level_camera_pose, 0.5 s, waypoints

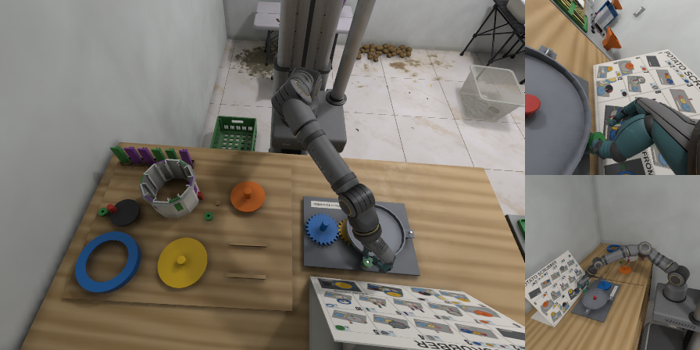R 298 714 166, -2 98 -19, 70 -12 -70, 21, tips 21 17 104, 13 64 106, 5 36 62. Base. Camera 1621, 0 85 53, 100 0 0
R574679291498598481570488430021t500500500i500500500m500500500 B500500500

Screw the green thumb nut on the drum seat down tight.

R573679294499597475585488449014t490502500
